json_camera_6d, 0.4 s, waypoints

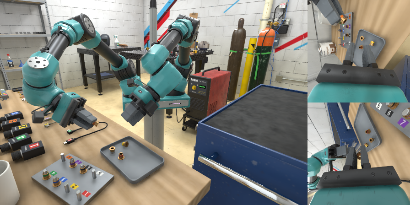R -200 61 547, 84 54 -4, -52 84 18, 13. L -81 52 584, -68 73 -9, 42 49 76, 25. Camera 1250, 0 -93 -37
{"right": {"position": [-0.200, 0.061, 0.547], "rotation": [-0.130, 0.125, -0.984, -0.521, 0.835, 0.175], "gripper": 0.013}, "left": {"position": [-0.081, 0.052, 0.584], "rotation": [-0.601, -0.478, 0.641, 0.424, 0.490, 0.762], "gripper": 0.025}}

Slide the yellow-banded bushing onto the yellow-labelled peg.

{"right": {"position": [-0.222, 0.078, 0.531], "rotation": [0.212, -0.051, -0.976, -0.693, 0.696, -0.187], "gripper": 0.000}, "left": {"position": [-0.081, 0.075, 0.582], "rotation": [-0.766, -0.295, 0.571, 0.547, 0.166, 0.820], "gripper": 0.025}}
